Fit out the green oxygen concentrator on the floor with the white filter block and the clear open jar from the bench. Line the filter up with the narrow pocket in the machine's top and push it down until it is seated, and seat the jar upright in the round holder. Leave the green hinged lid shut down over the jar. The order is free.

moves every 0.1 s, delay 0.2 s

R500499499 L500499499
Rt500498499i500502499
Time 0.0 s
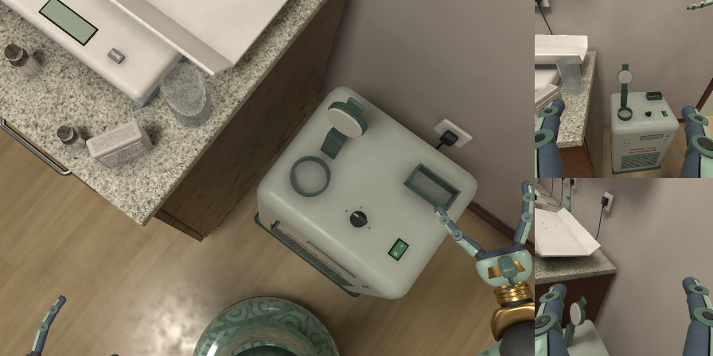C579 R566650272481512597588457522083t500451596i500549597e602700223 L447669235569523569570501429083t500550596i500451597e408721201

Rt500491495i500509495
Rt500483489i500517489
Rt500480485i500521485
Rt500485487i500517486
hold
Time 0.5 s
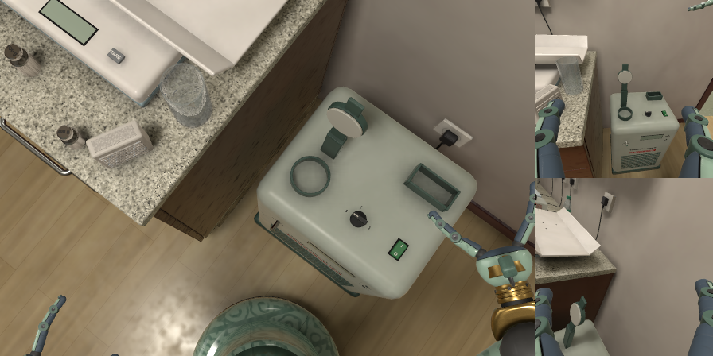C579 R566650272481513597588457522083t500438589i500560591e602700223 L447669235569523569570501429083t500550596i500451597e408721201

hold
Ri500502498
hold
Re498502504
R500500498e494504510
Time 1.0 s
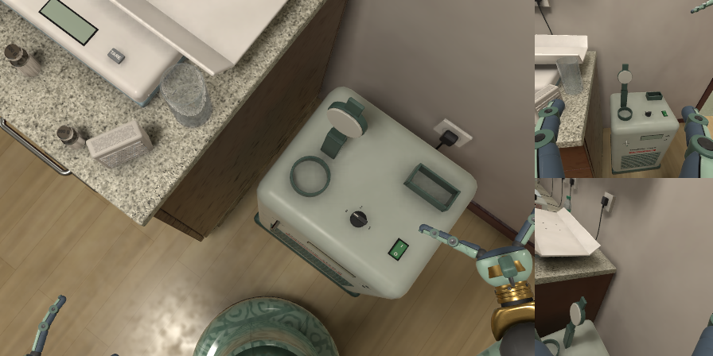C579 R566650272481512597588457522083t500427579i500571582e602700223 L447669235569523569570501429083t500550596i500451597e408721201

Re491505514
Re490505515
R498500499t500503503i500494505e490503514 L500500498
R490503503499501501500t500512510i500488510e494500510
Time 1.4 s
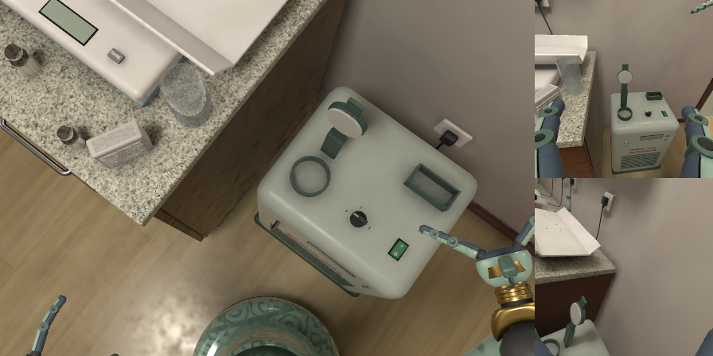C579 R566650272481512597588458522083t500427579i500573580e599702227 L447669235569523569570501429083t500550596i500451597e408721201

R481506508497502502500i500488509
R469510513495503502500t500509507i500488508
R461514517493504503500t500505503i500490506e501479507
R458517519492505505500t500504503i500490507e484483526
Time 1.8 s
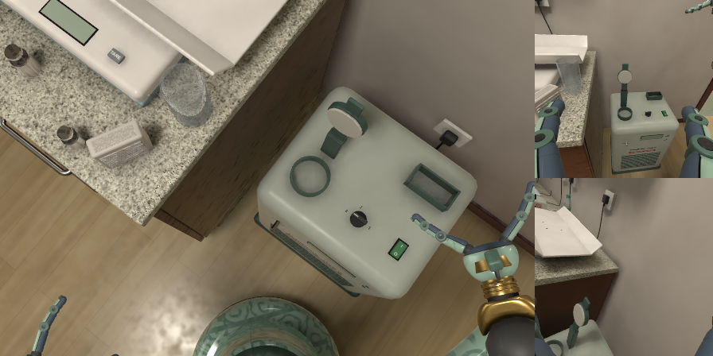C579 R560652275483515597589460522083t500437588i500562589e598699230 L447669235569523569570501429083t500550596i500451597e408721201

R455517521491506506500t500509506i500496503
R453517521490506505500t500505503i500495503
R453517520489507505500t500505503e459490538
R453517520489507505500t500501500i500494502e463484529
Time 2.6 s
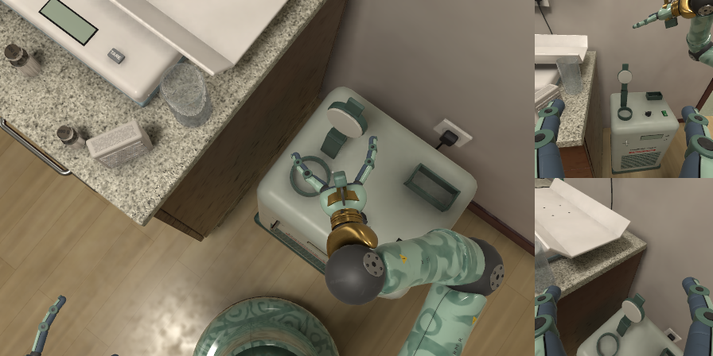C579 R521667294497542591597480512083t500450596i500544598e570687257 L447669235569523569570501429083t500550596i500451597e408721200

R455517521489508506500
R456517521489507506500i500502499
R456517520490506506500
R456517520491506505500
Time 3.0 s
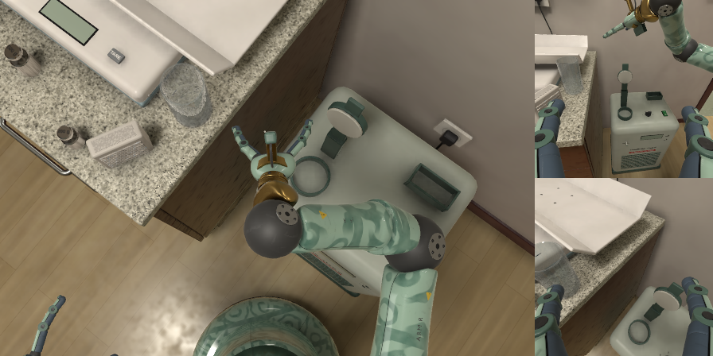C579 R503674302503555584599489504083t500449596i500549597e553687262 L447669235569523569570501429083t500550596i500451597e408721200

R457517521492506505500
R459516520493505504500
R463515518494503503500 L501499499
R472512514497502502500
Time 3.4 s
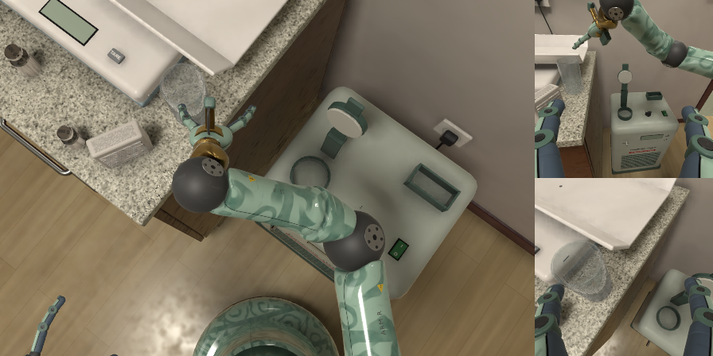C579 R481683313506568573600498494083t500449596i500550596e527686261 L447669235569523569570501429083t500550596i500451597e408721200

R482508509
R492503504
hold
hold
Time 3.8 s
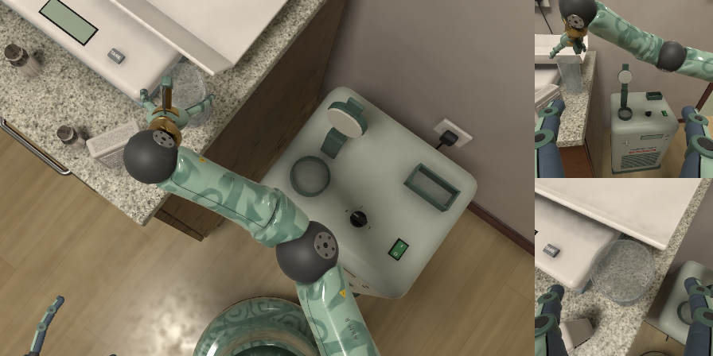C579 R470687318506571571600500492083t500449596i500550596e517683258 L446669235569522569570501429083t500550596i500451597e408721200

hold
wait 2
R503499498
hold
hold
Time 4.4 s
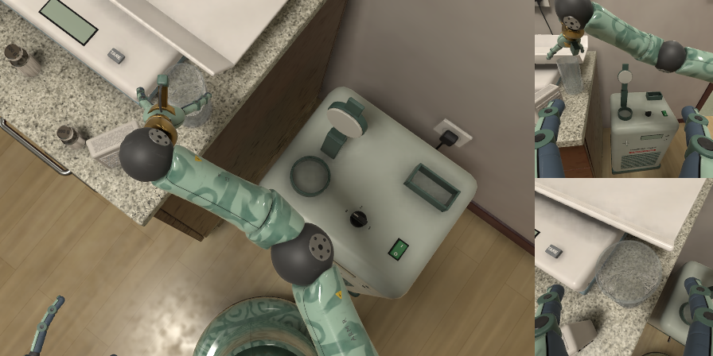C579 R469687318506570571600500492083t500449596i500550596e516683258 L447669235569522569570501429083t500550596i500451597e408721200

R502499498
hold
R502500499t500503501i500497501
R502506503t500506503i500492503
R503514507t500503500i500497500
R504520509t500506502i500491503
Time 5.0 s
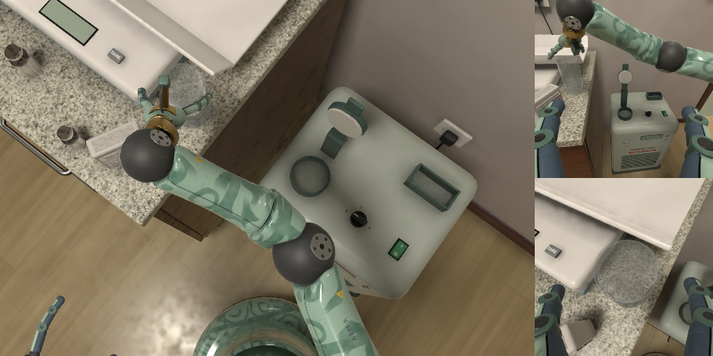C579 R470688319506571571600500492083t500452597i500548597e517684258 L447669235569522569570501429083t500550596i500451597e408721200

R504522510t500512502i500482503
R504518509t500498499i500503499
R503512506t500495498
R502507503t500492497i500511496
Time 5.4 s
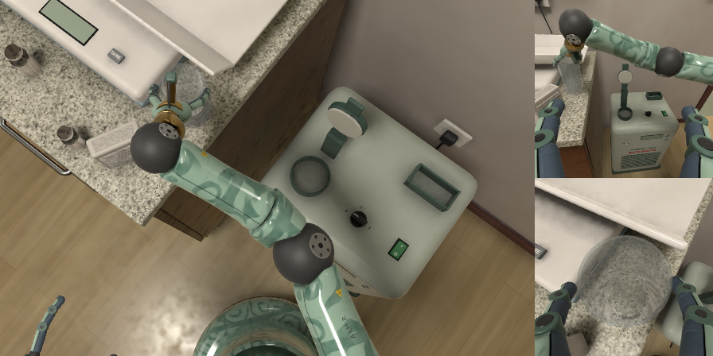C579 R470696323506571571600500492065t500460599i500537600e517687258 L447669235569523569570501429083t500550596i500451597e408721200

Rt500497499i500505498
hold
R502499498
hold
Rt500504500i500495500
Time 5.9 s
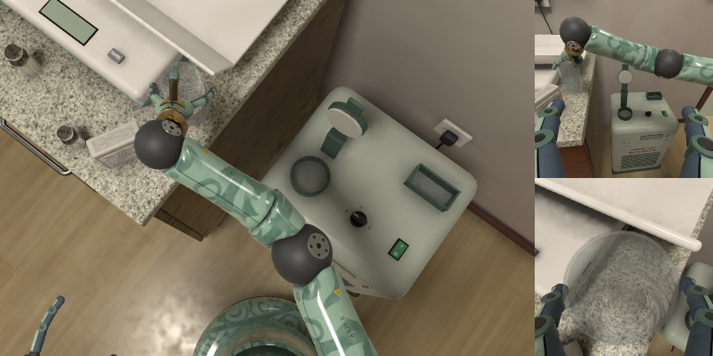C579 R471699325506571571600500492079t500454597i500544597e517689258 L447669235569522569570501429083t500550596i500451597e408721200

Rt500505500
Rt500505500i500495500
Rt500504500i500496500
Rt500503500i500496500
Rt500503500i500496500
Rt500503500i500496500
Rt500503500i500496500
Rt500506501i500489501
Rt500515501i500475499
R502498498t500524499i500464494
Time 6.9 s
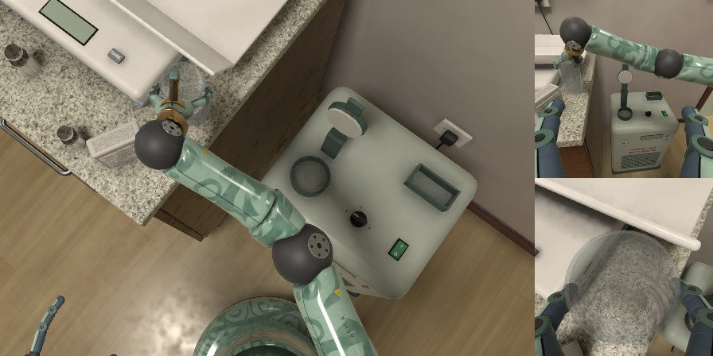C579 R471699325506571571600500492065t500461597i500537597e517689258 L447669235569522569570501429083t500550596i500451597e408721200

R502489494i500466494
R502477490t500526497i500466492
R502474486
R503476484
R503485489i500465492
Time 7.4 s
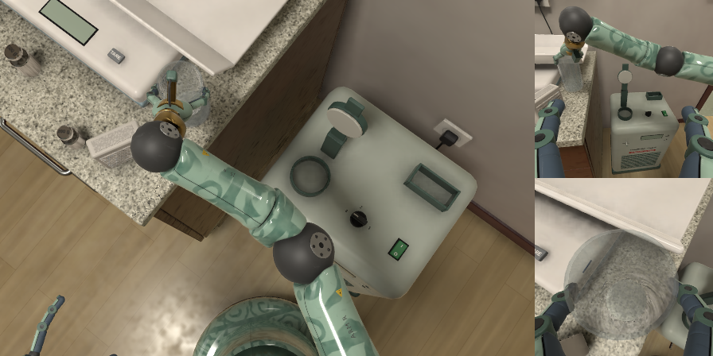C579 R471692321506570571600500492062t500462597i500536597e517686258 L447669235569522569570501429083t500550596i500451597e408721200

hold
hold
hold
R508501490e510503504
R517502481
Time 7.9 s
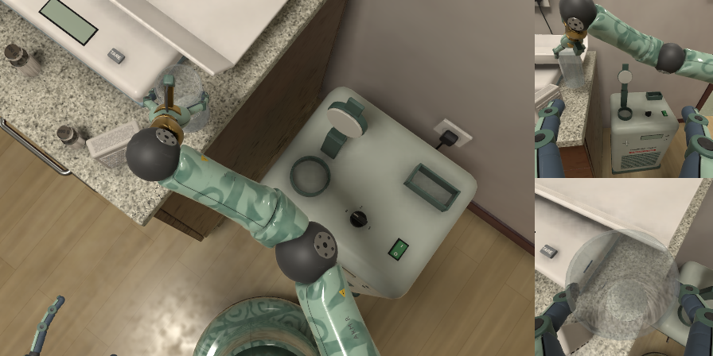C579 R471688319506571571600500492062t500463597i500536597e518685259 L447669235569522569570501429083t500550596i500451597e408721200

R531501477
R543500479
R550504485500502500500
R553509492500504500500
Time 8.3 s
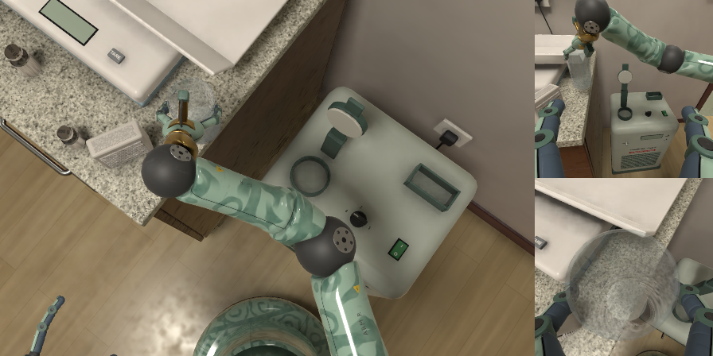C579 R478689312506570571600500492062t500463597i500536597e527689261 L447669235569522569570501429083t500550596i500451597e408721200

R550517496500507500500e542518497
R545527498500511500500e537519494
R537537497500514500500e527522492
R530543495500515500500
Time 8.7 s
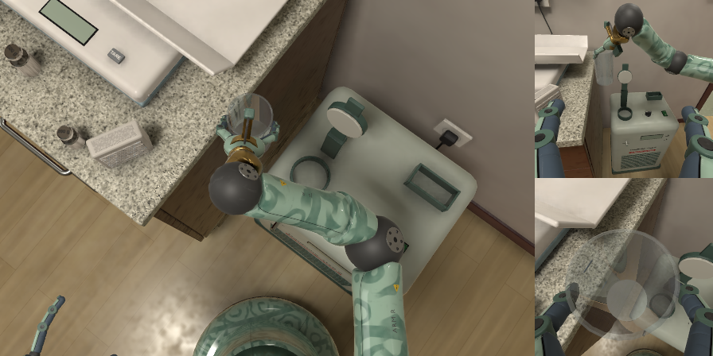C579 R500693308510570570599500486062t500463597i500536597e546697262 L447669235569523569570501429083t500550596i500451597e408721200

R523547493500515500500
R518550492500514499500
R513552491500514499500
R510552490500513500500e498533484
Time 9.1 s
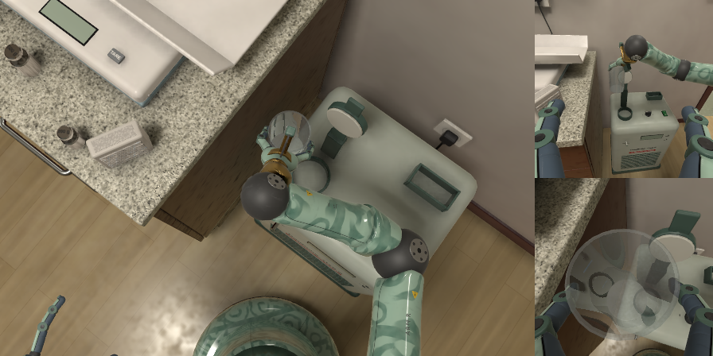C579 R514712307525570566594500465062t500463597i500536597e556708257 L447669235569523569570501429083t500550596i500451597e408721200

R507550489500510500500e494537480
R505547489500507500500e492536478
R503536491500504500500e494527481
R502524493e497516487
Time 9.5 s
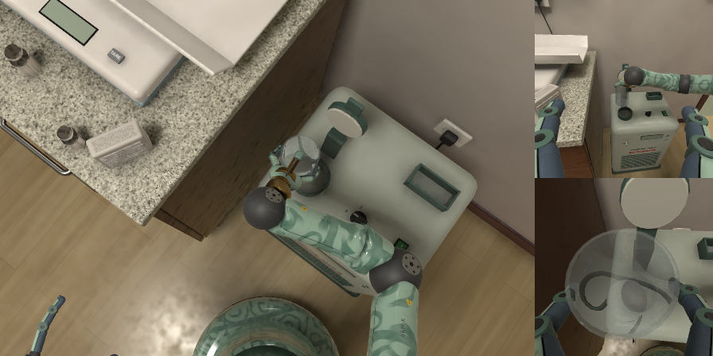C579 R519738302538570560585499447062t500463597i500536597e556727247 L447669235569523569570501429083t500550596i500451597e408721200

R501512497e498507494
R501503499
hold
hold
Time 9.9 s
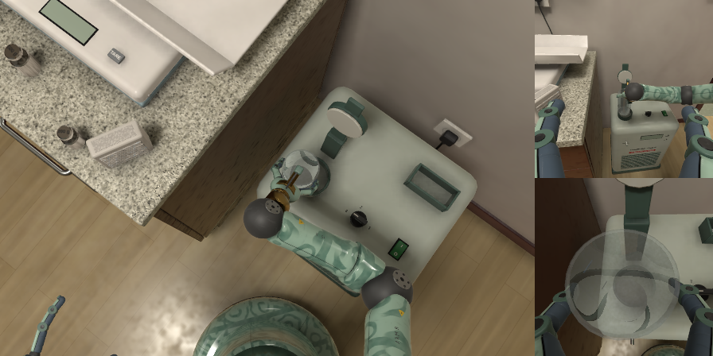C579 R519747300540570559583499445062t500463597i500536597e556731244 L447669235569523569570501429083t500550596i500451597e408721200

hold
hold
R499499499
hold
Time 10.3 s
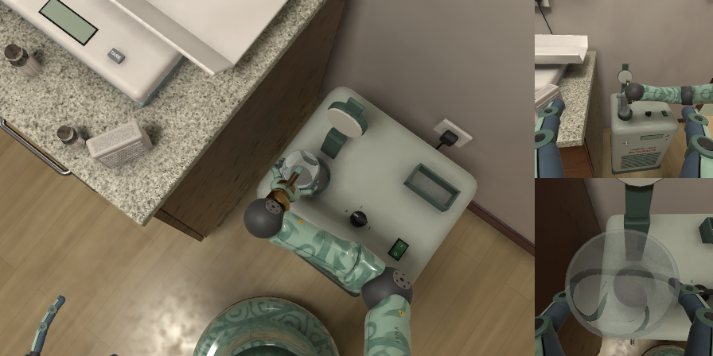C579 R519747300539570559584499445062t500463597i500536597e556731244 L447669235569523569570501429083t500550596i500451597e408721200

hold
hold
R508503503e501504497
R515509507e503508492
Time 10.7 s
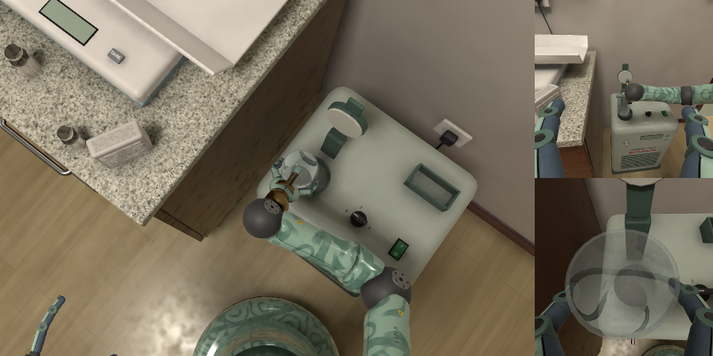C579 R519747300539570559584499445062t500463597i500536597e555731244 L447669235569523569570501429083t500550596i500451597e408721200

R519514509e503510488
R520518509e501512487
R514518505e498512487
R507517502e494511489
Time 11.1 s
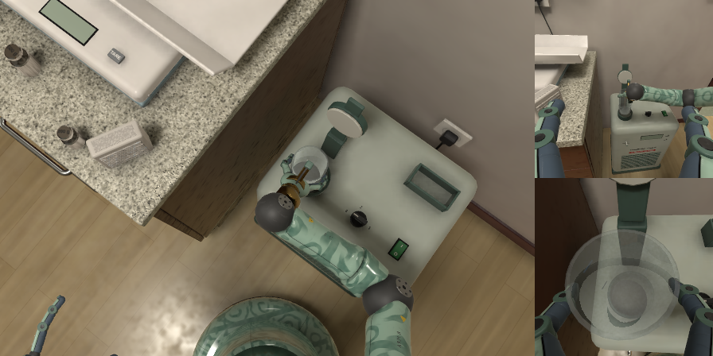C579 R526753304539571559584499445062t500463597i500536597e557736239 L447669235569523569570501429083t500550596i500451597e408721200

R502515500e493508492
R501513499e494507494
R501513499e494506494
R500513499e493505494
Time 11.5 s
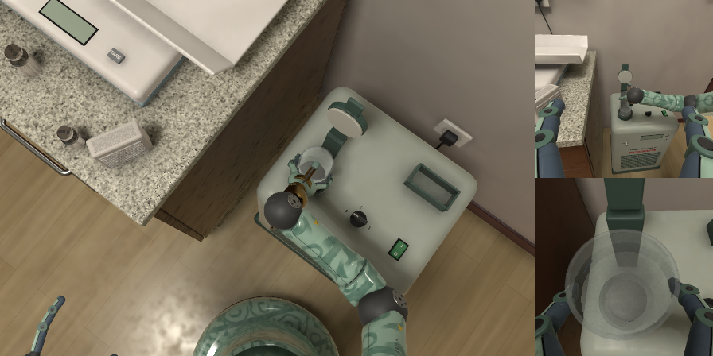C579 R527760305539570559584499445062t500463597i500536597e555740235 L447669235569523569570501429083t500550596i500451597e408721200

R500512498e494505495
R500511499e494505496
R501506499e496503497
R501503499
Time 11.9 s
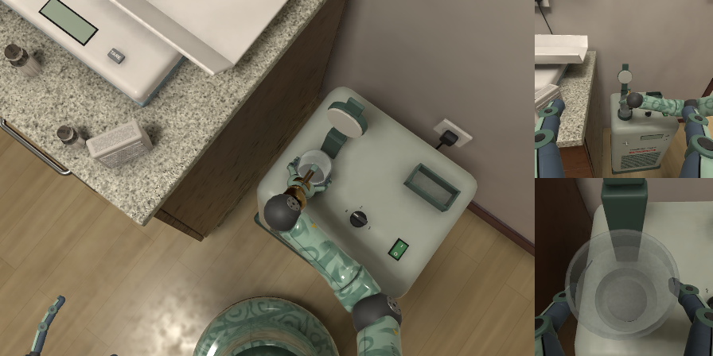C579 R527765305539570559584499445062t500463597i500536597e553742232 L447669235569523569570501429083t500550596i500451597e408721200

hold
hold
R501501499t500518500i500472497
R501500499t500506501i500490501e496501499
R501500499t500499500i500501500e496502498
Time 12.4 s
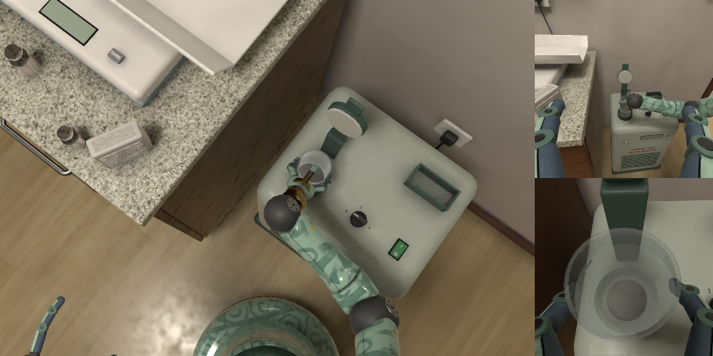C579 R527765305539570560584500445062t500463596i500536597e552742232 L447669235569522569570501429083t500550596i500451597e408721200

R501498499t500497500i500503500e497501500
R501489499t500496500i500505500e496501500
R501478499t500491500i500511500e492501500
R503470500i500508500e489500501
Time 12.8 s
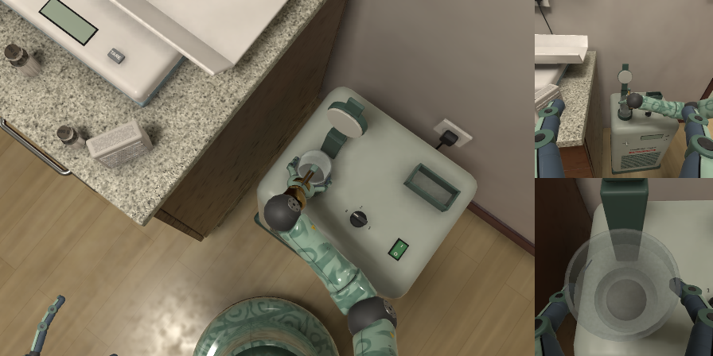C579 R527764305539570559584499445070t500459597i500540597e551743231 L447669235569523569570501429083t500550596i500451597e408721200

R505465501499500501500e488499504
R509465503498500501500t500499500e493495509
R514465504498500501500
R517466505497500502500t500501500
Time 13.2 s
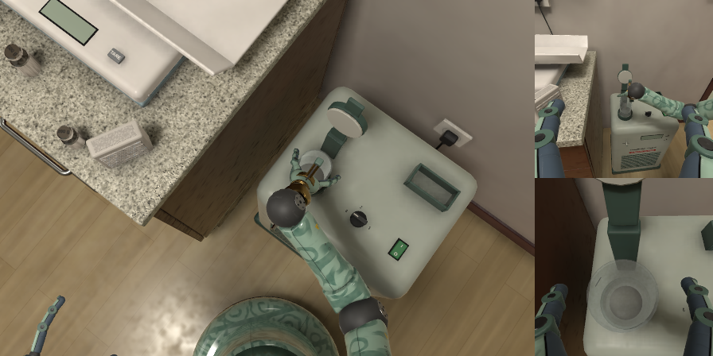C579 R529750306538572558584499445083t500451596i500548597e547743232 L447669235569522569570501429083t500550596i500451597e408721200

R517466505497501503500
R517466505497501502500
R516467506497500502500
R516467506497500503500e506481519
